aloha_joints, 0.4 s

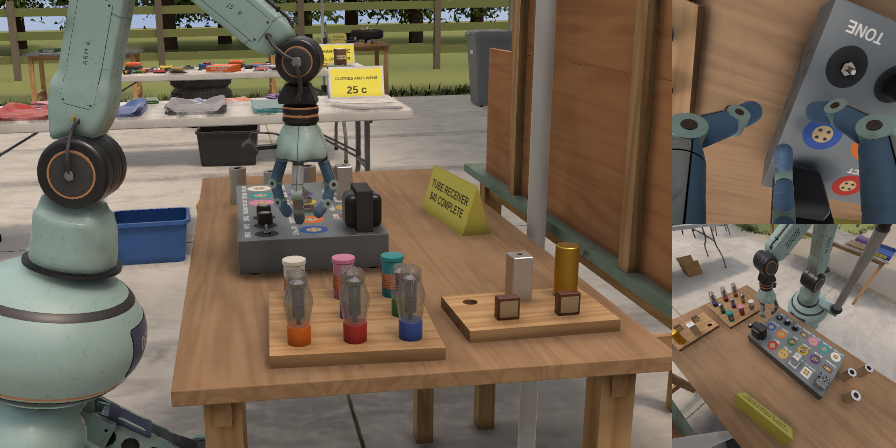R joints 11 -5 124 3 51 -90, 322 -60 116, -2 1 -100, 23 97 1, 43, tips 0 -30 146, 26 15 147, -26 15 146. Torso joints 148. Base. Camera 188 -1429 459, 13 96 -26, 99 -14 -2
[0.191, -0.083, 2.159, 0.057, 0.889, -1.567, 0.31, 0.000, -0.030, 0.146, 0.026, 0.015, 0.147, -0.026, 0.015, 0.146, 0.148, 0.000, 0.000, 0.000]

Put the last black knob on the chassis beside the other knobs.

[0.297, 0.140, 1.977, 0.078, 0.854, -1.447, 0.31, 0.000, -0.030, 0.146, 0.026, 0.015, 0.146, -0.026, 0.015, 0.146, 0.148, 0.000, 0.000, 0.000]
